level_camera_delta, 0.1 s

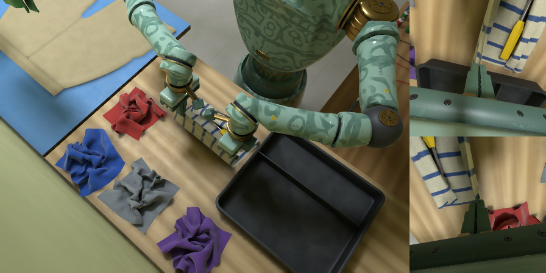R -59 833 461, -2 100 -6, -65 -6 -76, 2. L 92 834 329, -4 100 -6, 65 7 76, 2. Base. Camera 933, 1 91 41, 100 -1 0

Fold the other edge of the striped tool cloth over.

R514493518498500503498 L515494517499500501498 B500500500
